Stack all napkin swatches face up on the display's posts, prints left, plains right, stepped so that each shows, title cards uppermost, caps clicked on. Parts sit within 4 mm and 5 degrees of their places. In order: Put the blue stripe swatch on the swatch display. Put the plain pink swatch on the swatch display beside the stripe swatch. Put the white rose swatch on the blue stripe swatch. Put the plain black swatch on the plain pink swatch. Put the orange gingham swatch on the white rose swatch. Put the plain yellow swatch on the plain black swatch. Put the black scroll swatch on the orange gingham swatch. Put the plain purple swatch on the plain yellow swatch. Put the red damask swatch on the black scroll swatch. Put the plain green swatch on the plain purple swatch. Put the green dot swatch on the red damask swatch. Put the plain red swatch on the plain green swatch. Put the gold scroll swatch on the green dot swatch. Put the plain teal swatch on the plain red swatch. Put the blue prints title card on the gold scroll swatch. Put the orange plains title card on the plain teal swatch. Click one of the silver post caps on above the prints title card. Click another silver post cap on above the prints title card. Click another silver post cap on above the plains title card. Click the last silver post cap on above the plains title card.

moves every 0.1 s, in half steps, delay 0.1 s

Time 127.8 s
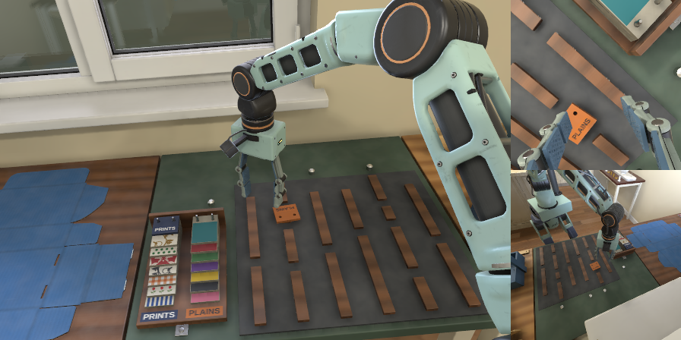C539 R498659422500600500409500541068e546549360

R552516517502426499500
R547524517500434500500
R531532511500456500500
R517534507500476500500
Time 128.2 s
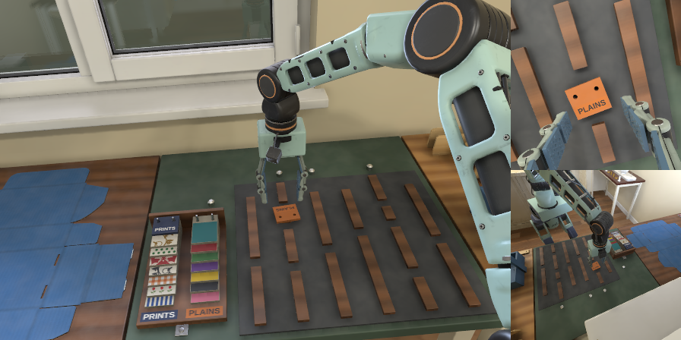C539 R509663425500600500400500490068e556551364

R504522501500490500500
R503508501
hold
hold
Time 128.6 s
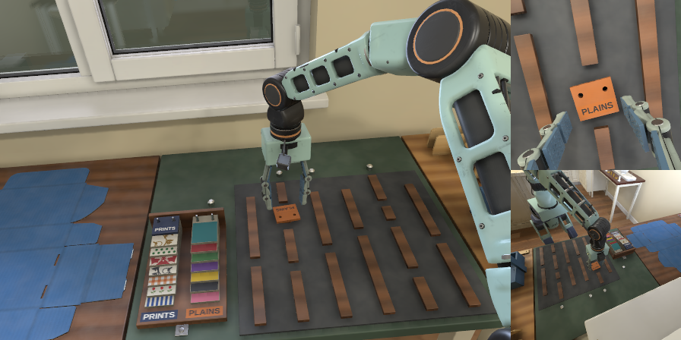C539 R510667426500600500401500483068e558554366

R498514501
R498528501
R498528501
R499514498500500500478
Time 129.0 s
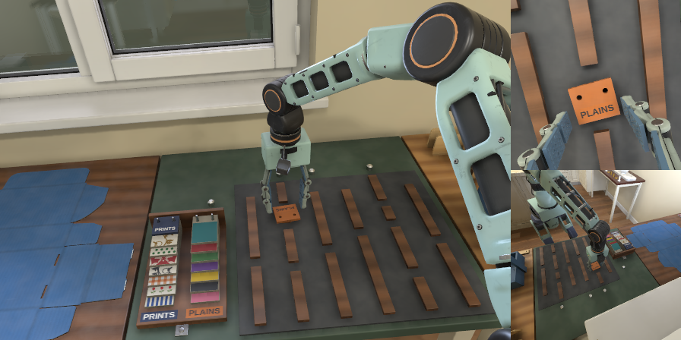C539 R510671426500600500401500483068e557555366

R499504498
hold
hold
hold
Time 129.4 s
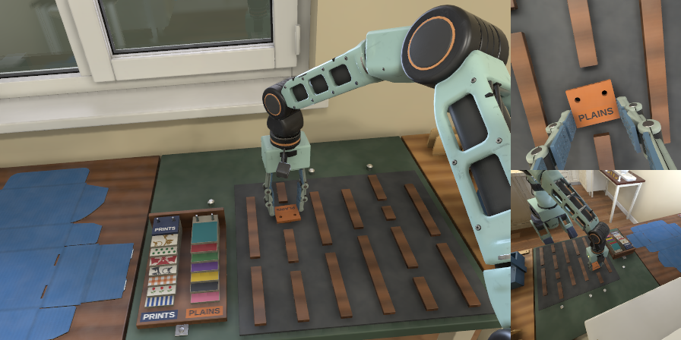C539 R510672425500600500401500483055e557556367

hold
R500496500
R498476501500502500500
R496452499500508500500
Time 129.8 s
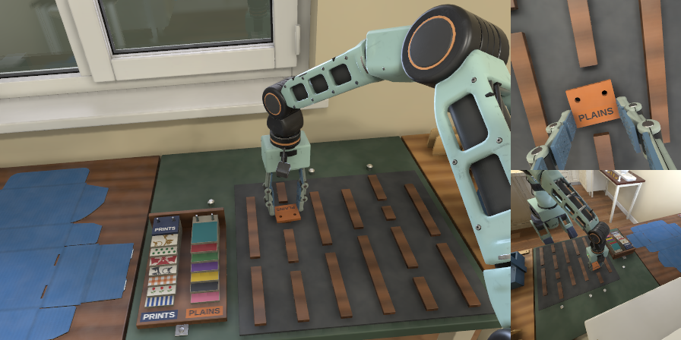C539 R510671425500600500401500483055e557556367

R487436493500524500500
R480434489500542500500
R472450486500558500500
R467472483498570501500
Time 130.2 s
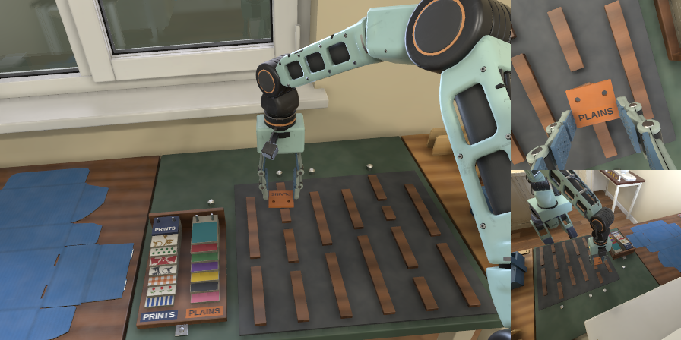C539 R506658424500600501400500507055e556549362

R463488482498576501500
R461496483499578498500
R463498482499576498500
R463498482500576500500
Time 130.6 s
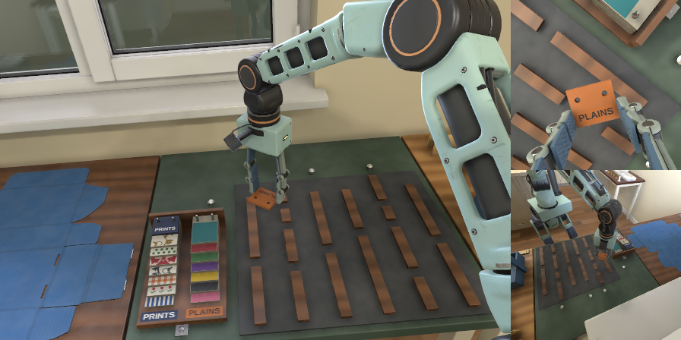C539 R498655420501600500421500561055e548546358

R464496484501576502500
R463496482500578500500
R463498482498578501500
R463498482498576501500
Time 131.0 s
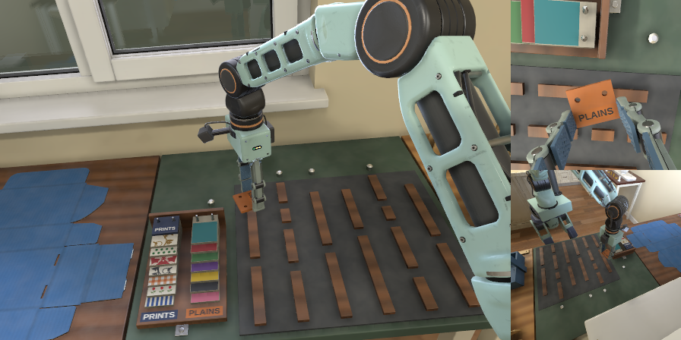C539 R490654416500600500468500595055e539545355

R463498482500576500500
R463496482500576500500
R463496482500576500500
R464498484500576500500
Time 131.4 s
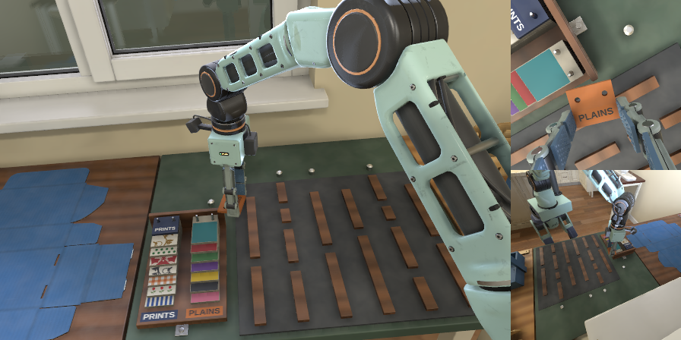C539 R482654413500600500526500596055e531544351

R463498482500576500500
R463498482500578500500
R463496482500578500500
R463498482498576501500
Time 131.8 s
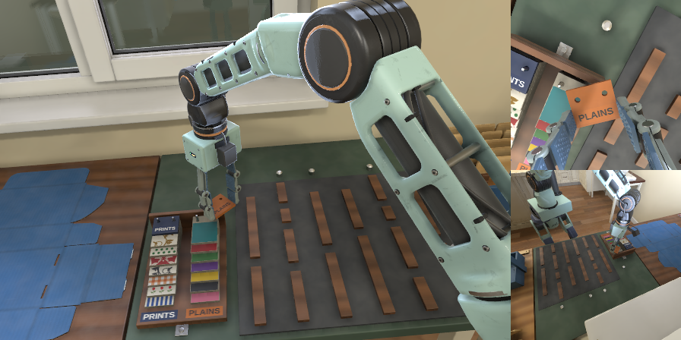C539 R474653409500600500576500565055e524545347

R463502482498574501500
R466506485500570500500
R476516489500552500500
R486522494501530502500
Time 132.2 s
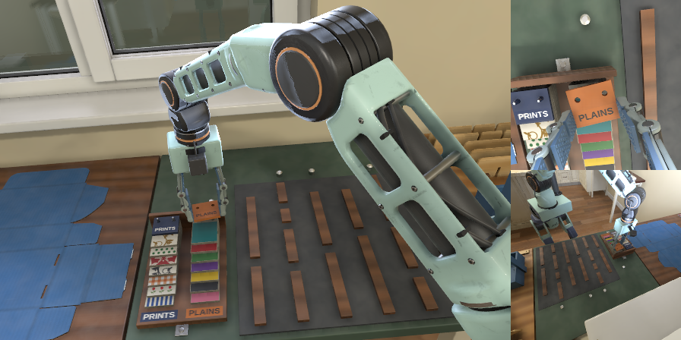C539 R466654405501600500599499517055e516547343

R495514497501514502500
R499504498
hold
hold
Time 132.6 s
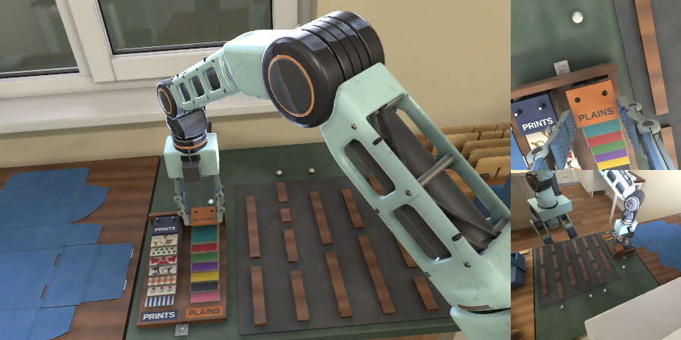C539 R465656405500600500600500507055e514548342

hold
R500502500
R500504500
R499508498
R499510498
R500510500
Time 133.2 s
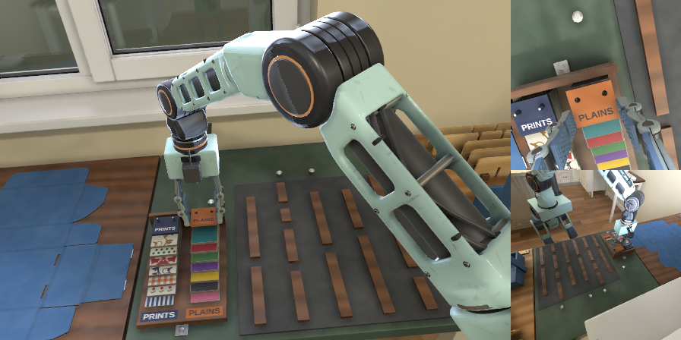C539 R465657405500600500600500508055e514549342

hold
hold
R500500500
hold
R500502500
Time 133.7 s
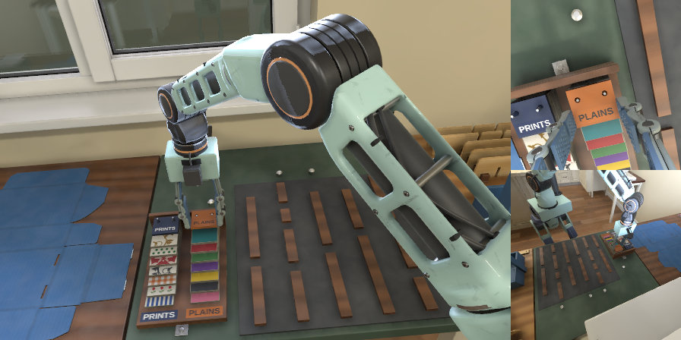C539 R465659405500600500600500508055e514549343

R500508500
R500516500499500498513
R500512500
hold
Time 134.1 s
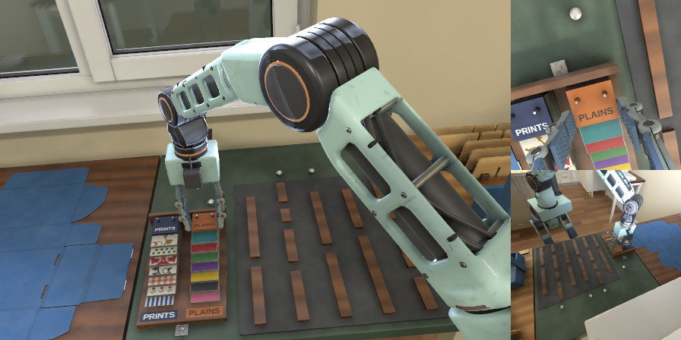C539 R465661405501600500600499508060e513550343

hold
R500496500
R500482500503500501500
R499462504
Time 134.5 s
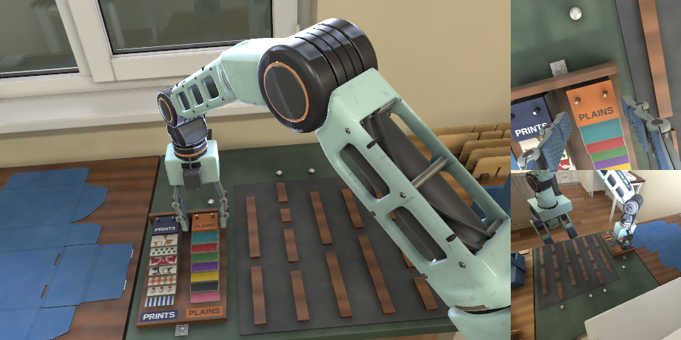C539 R465660405500600500600500508068e513550343

R499442517
R499442536502500499466
R498480559
R497526576
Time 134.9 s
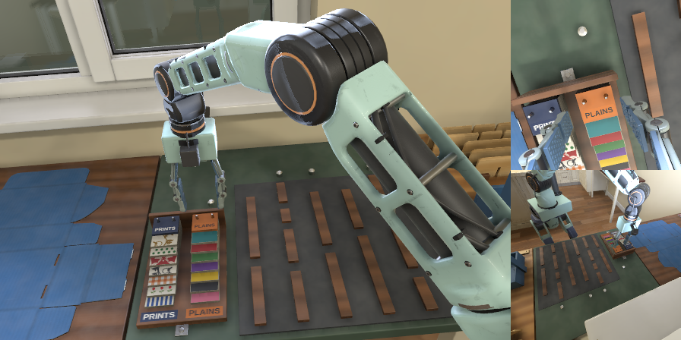C539 R465649410500600502600500508062e515548342

R497554585502502499500
R496556583
R494554575
R496554566503500501500
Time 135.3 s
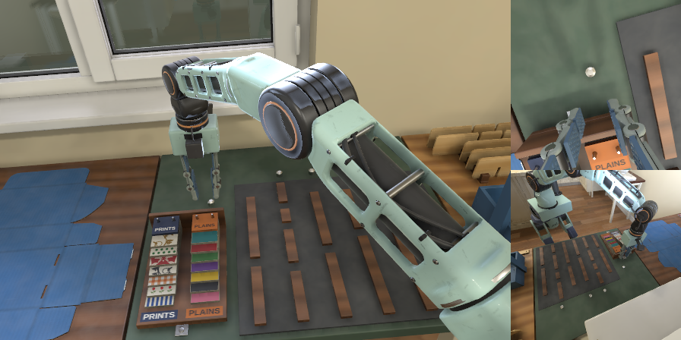C539 R464659428501600502600499507034e513567354

R497546545505500503500
R499534523
R499516509
hold
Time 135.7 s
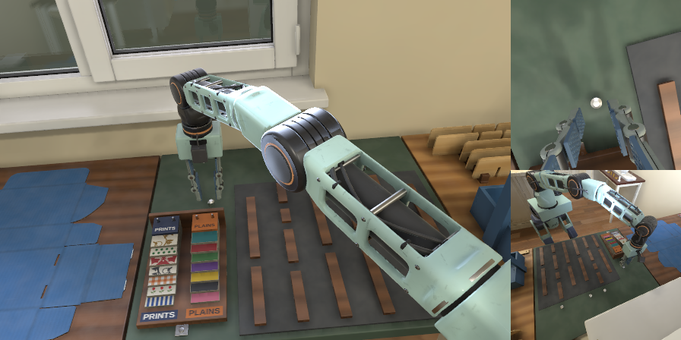C539 R463668436500600504600500507034e512585361

hold
hold
R502518506
R503536510
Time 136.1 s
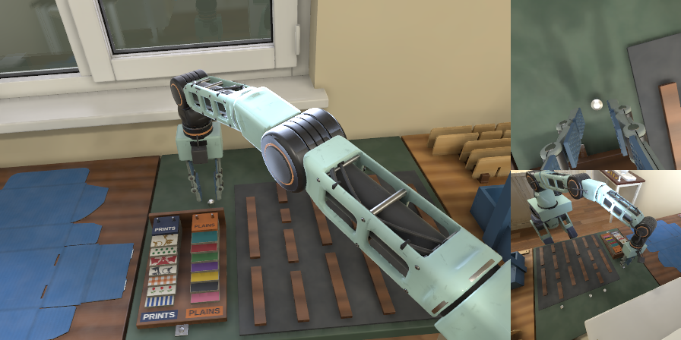C539 R463669436500600505600500507034e512586361

R502534508
R501516502
R500504500
R501502502
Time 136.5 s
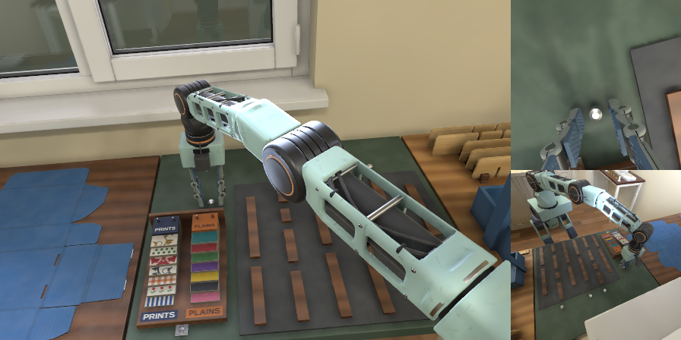C539 R464674437500600504600500507034e513591362

hold
R500500500500500500474
hold
hold
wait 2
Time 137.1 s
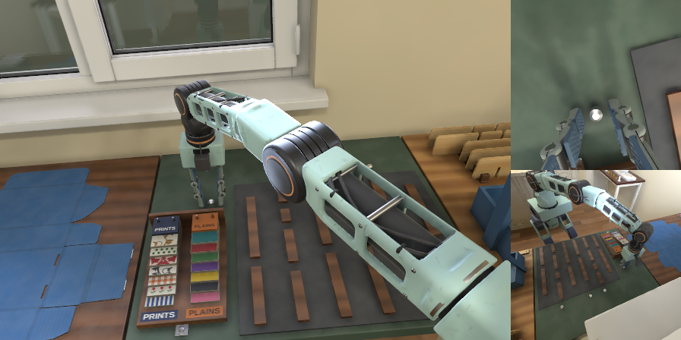C539 R464675437500600505600500507034e513591362

hold
hold
hold
R500496500
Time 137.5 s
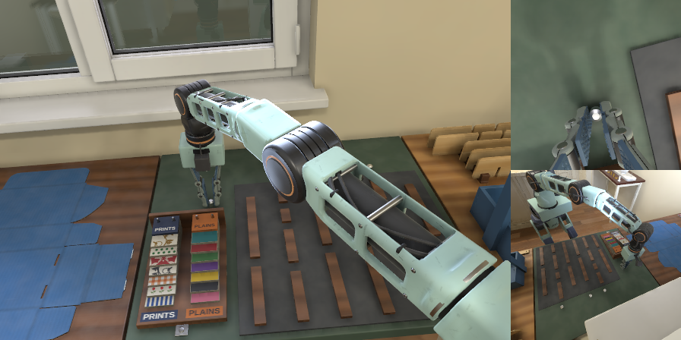C539 R464674437500600505600500507015e513591362

R499478498
R499454496
R493426490
R483408480
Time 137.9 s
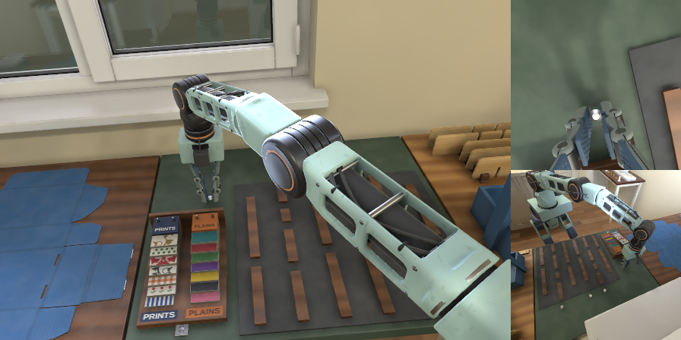C539 R464670437499600505600500507015e513588361

R467416460
R452438441
R443472430
R434496424
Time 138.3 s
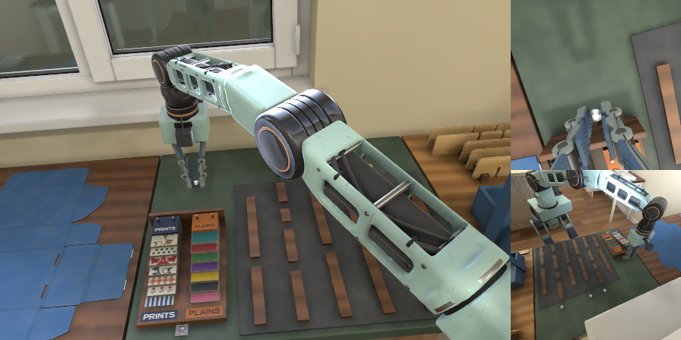C539 R457652429499600505600500507015e510575356

R432510423
R438514429
R454516447
R473518467
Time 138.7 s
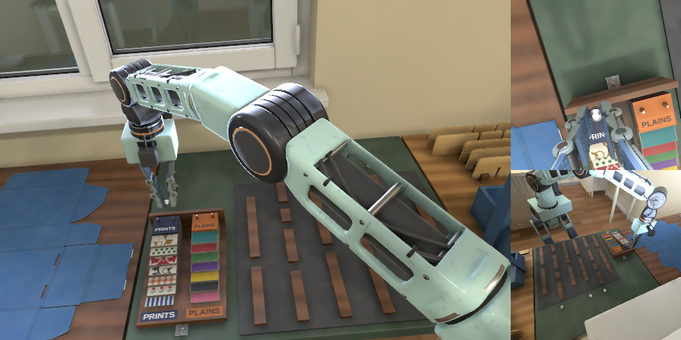C539 R443653413500600505600500507015e503569347

R489512485
hold
hold
hold
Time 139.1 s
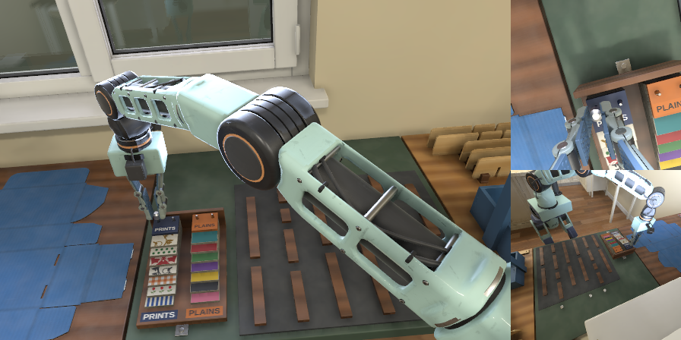C539 R439655408500600505600500507015e501569344

hold
R500502500
R498506501
R498510501
R500510500
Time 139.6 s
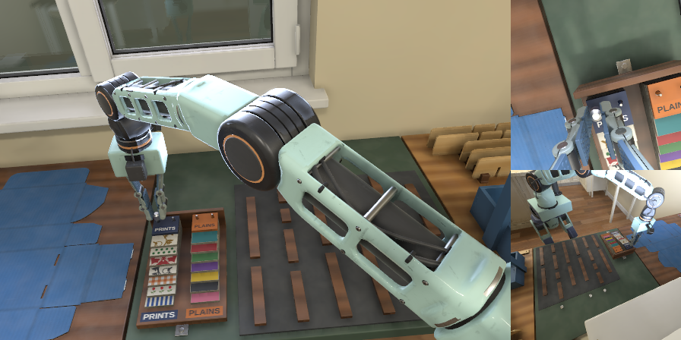C539 R439656408500600505600500507015e501570345

R500510500
R500510500
R500512500
R500512500
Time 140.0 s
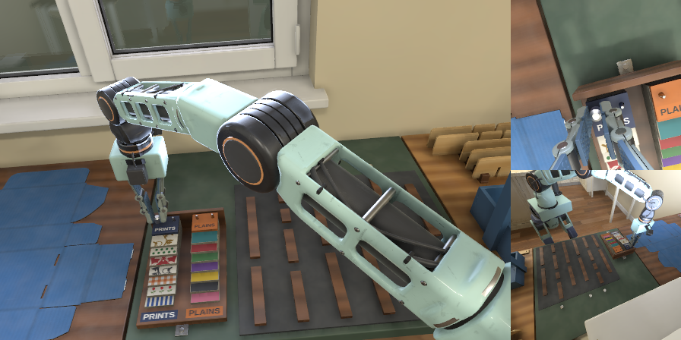C539 R439658409500600505600500507015e501571345

R500514500
hold
hold
hold
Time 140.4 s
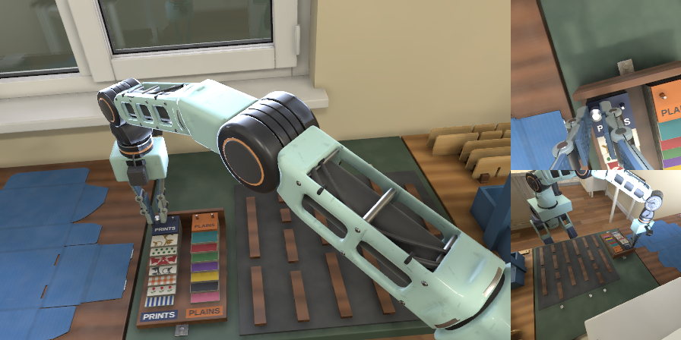C539 R439659409499600505600500507015e501571345

R500504500
R500498500
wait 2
R500498500500500500510
R500500500500500500508
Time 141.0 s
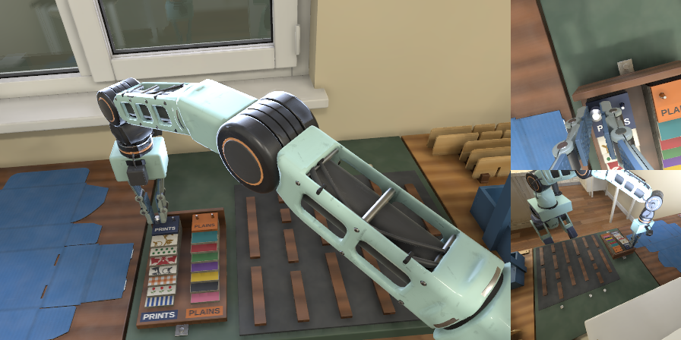C539 R439659409500600505600500507015e501571345

hold
R500498500
R502478499
R506456505502498499500
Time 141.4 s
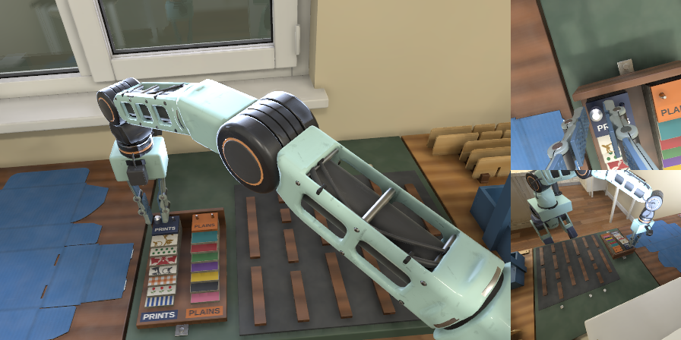C539 R439659409500600505600500507023e501571345

R527450521
R552462540502500499511
R570484556
R575506560502500499500
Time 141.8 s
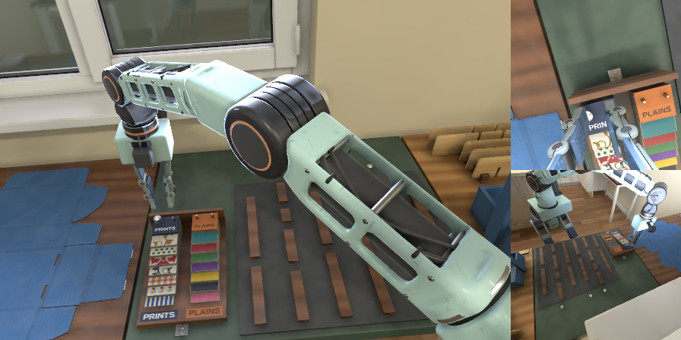C539 R445649413500600506600500508023e504565346

R578518564
R580520563502500499500
R580518563503500501500
R580518561
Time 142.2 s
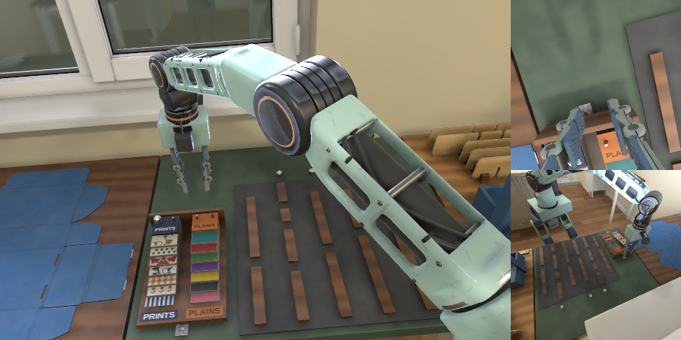C539 R462652427500600507600500508034e512563352

R580516563502500499500
R580518563504500499500
R578518564
R578518562
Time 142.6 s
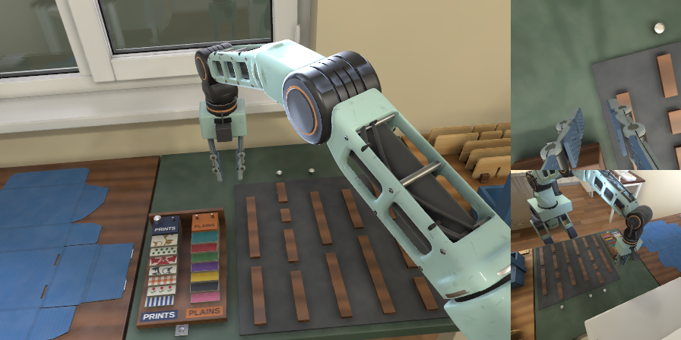C539 R480656440499600508600500508034e521565359

R580520563502502499500
R578518562
R575524558504500501500
R564534551
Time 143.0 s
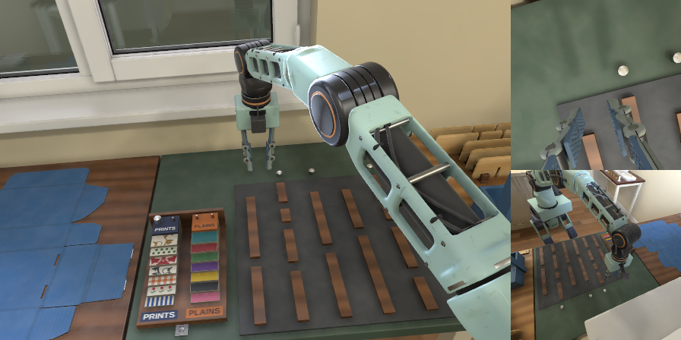C539 R497660454500600509600500507034e529573367

R542536535
R522534518502500499500
R506520506
R501506502
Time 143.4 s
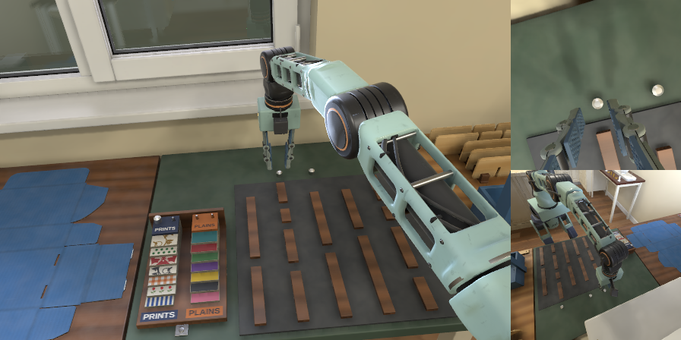C539 R507667462499599511600500508034e534582372

hold
R500500500
R500502500
R501520504
R500536508
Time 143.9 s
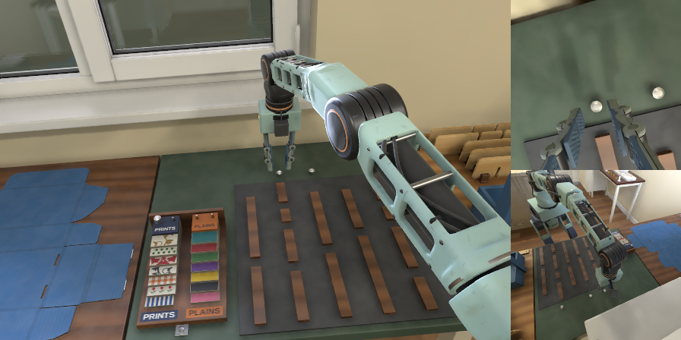C539 R507668462499599511600500508034e534583372

R500532506
R501516502
R500504500
hold
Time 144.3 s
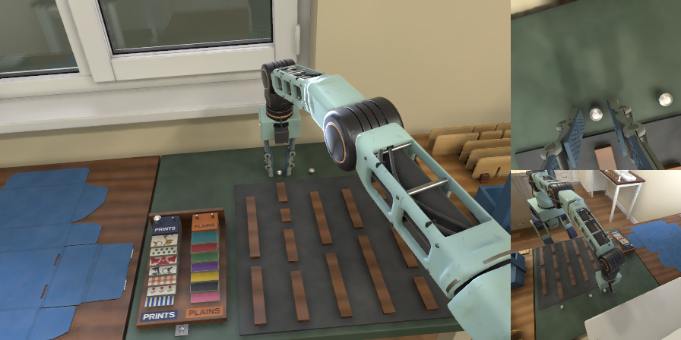C539 R508674463499599511600500508034e535588373

hold
R500500500500500500474
hold
hold
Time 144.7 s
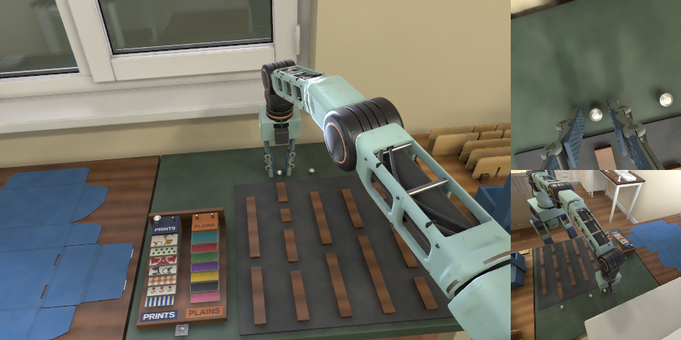C539 R508674463499599511600500508031e535588373

hold
hold
hold
R500488500
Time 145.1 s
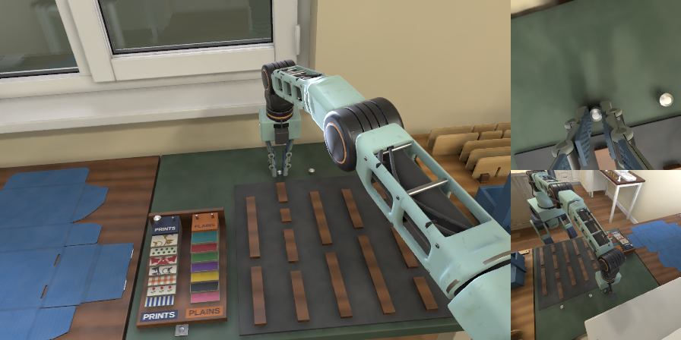C539 R508674463499599511600500508015e535588373

R500468500
R494442495
R488420489
R471424473
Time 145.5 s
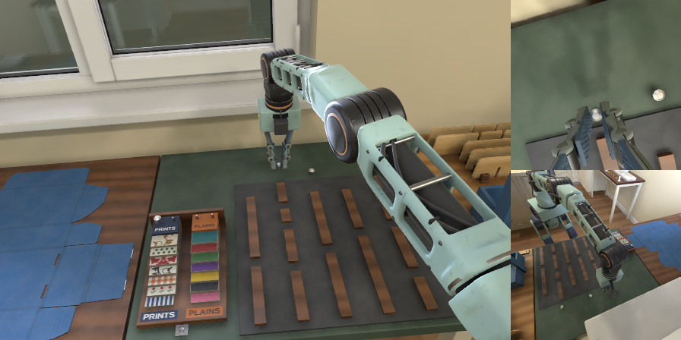C539 R507665463499599511600500508015e535584372

R449452451
R433476439
R425486433
R427492433
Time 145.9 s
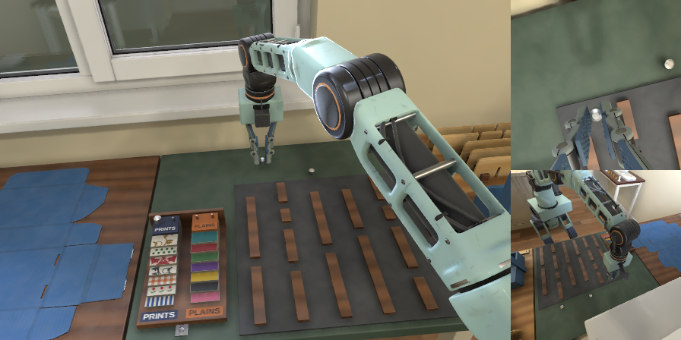C539 R495655452499599512600500508015e529569365

R427494433
R427494433
R427494435
R427494433
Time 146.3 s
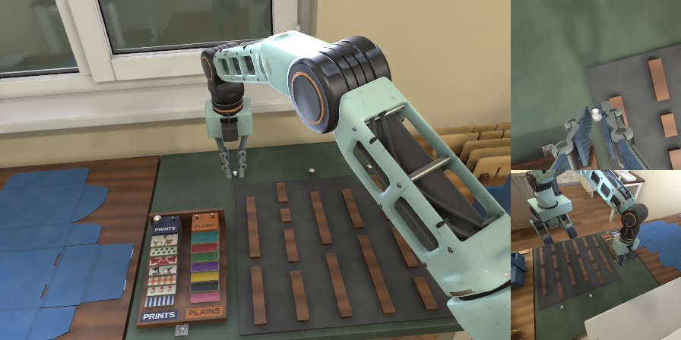C539 R479654437499599512600500507015e521560356

R424492431
R427494433
R427494433
R427496435
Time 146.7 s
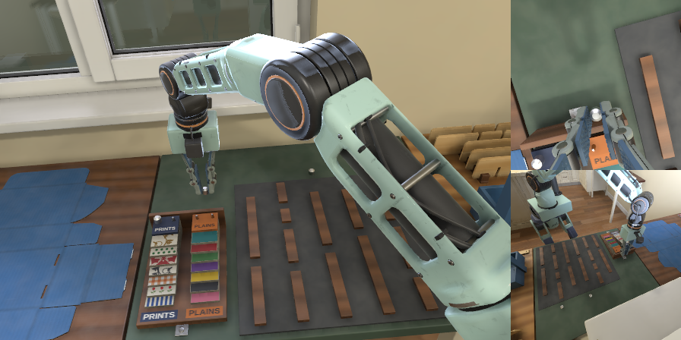C539 R462653422499599512600500507015e514556348

R430500438
R444510448
R465518467
R483518484
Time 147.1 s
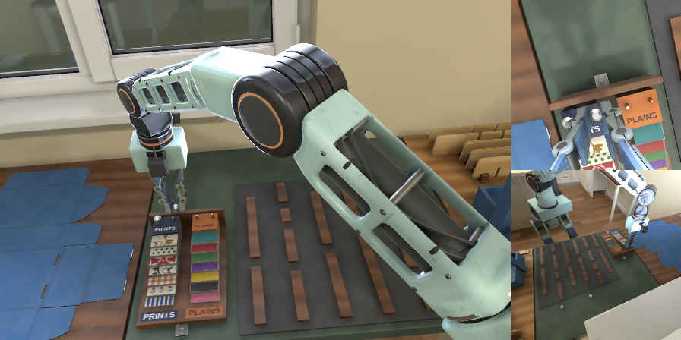C539 R449654410500599512600500507015e506556341

hold
hold
hold
R500500500
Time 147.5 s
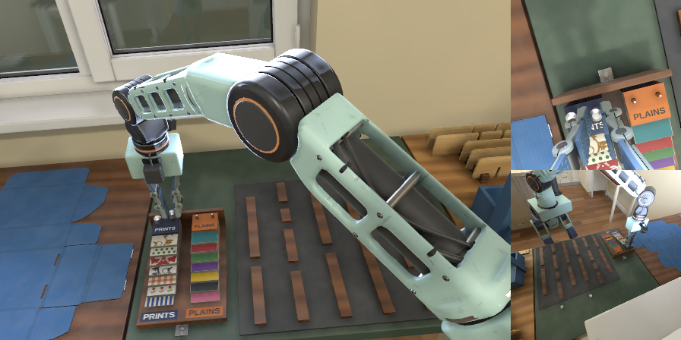C539 R447655409499599512600500508015e505557340

hold
R500502500
R500504500
R500508500
R500512500
R498512501
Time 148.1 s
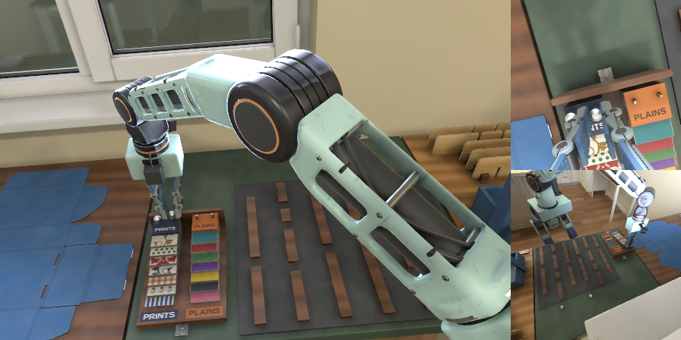C539 R447656409499599511600500508015e505557341

R498512501
R500510500
R500512500
R500514500
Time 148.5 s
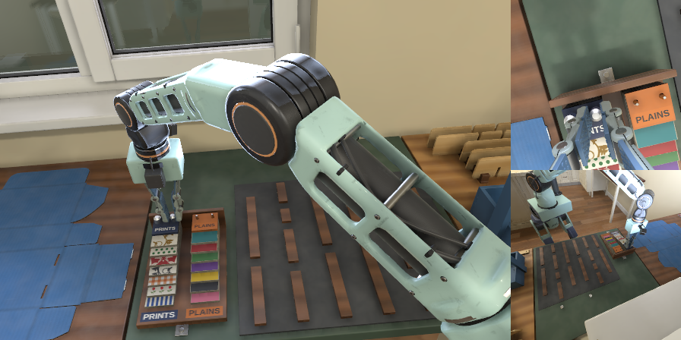C539 R447658409499599512600500507015e505558341

hold
R500514500
hold
hold
R498504501
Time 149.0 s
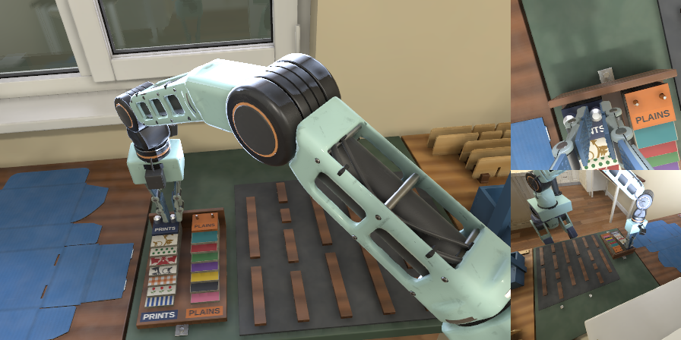C539 R447659409499599512600500507015e505558341

R500498500
hold
R500496500
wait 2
R498498501500500500510
R498500501500500500507
